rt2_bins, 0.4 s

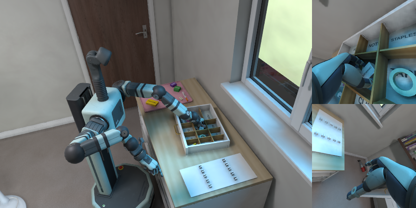R 441 -333 992, 1 0 -100, 97 -25 1, 61, tips 13 -11 103, 12 90 104, 5 37 62, -8 34 55. L 614 259 774, -1 -1 -100, -32 -95 2, 27, tips 13 -12 104, 13 -67 105, 6 -36 59, -8 -34 53. Base. Camera 742 -1071 2025, -25 76 -60, 96 25 -9

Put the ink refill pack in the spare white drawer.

0 128 128 128 128 128 128 62 128 128 128 128 128 128 128 128 128 128 128 128 128 128 133 128 128 128 169 128 128 128 128 128 128 128 128 128 128 128 129 128 128 128
